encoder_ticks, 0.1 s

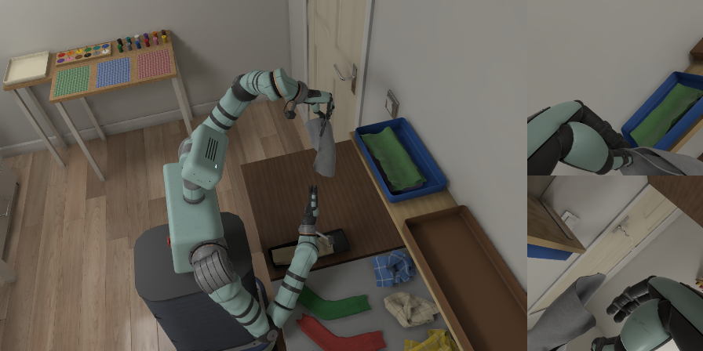R joints 26 24 -22 121 141 -25 101, 442 -38 1111, 14 30 94, 29 90 -33, 30, tips 13 18 105, 18 61 106, 3 61 106. L joints 137 44 -60 76 121 -128 104, 505 35 1369, 26 0 -96, -96 0 -26, 0, tips 13 -31 105, 18 -41 105, 7 -40 106. Torso joints 202. Base. Camera 181 -884 2262, 8 64 -76, 97 -22 -9
2339,2322,1797,3430,3650,1763,3201,30,13,18,105,18,61,106,3,61,106,3612,2547,1367,2907,3426,593,3233,0,13,-31,105,18,-41,105,7,-40,106,202,0,0,2048

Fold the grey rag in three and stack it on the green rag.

2323,2264,1773,3437,3655,1807,3208,30,12,19,105,18,61,106,3,61,106,3612,2547,1367,2907,3426,593,3233,0,15,-55,95,16,-25,98,4,-32,102,202,0,0,2048
